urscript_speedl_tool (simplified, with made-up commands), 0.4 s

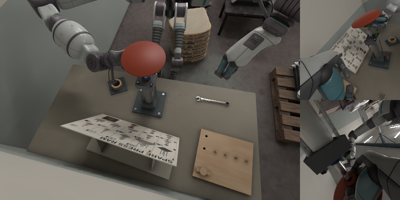R -45 444 365, 51 -51 -69, 80 -2 61, 17, tips 24 32 133, 29 83 136, 9 56 78. L 250 486 340, 0 100 0, 80 -1 60, 10, tips 24 -37 133, 26 -79 135, 9 -55 93. Base. Camera 789, -5 90 44, 100 6 0

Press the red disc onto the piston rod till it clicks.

right: speedl(in_tool([0.018, -0.001, -0.009, 0.01, -0.02, 0.02]), a=5)
right: rq_move(250)
right: set_thumb([0.003, 0.001, -0.003])
right: set_index([-0.001, 0.002, 0.002])
right: set_middle([0.000, 0.000, 0.000])
left: speedl(in_tool([0.000, 0.000, 0.000, 0.00, 0.00, 0.00]), a=5)
left: rq_move(234)
left: set_thumb([0.000, 0.000, 0.000])
left: set_index([0.000, 0.000, 0.000])
left: set_middle([0.000, 0.000, 0.000])
set_base([0.000, 0.000, 0.000])
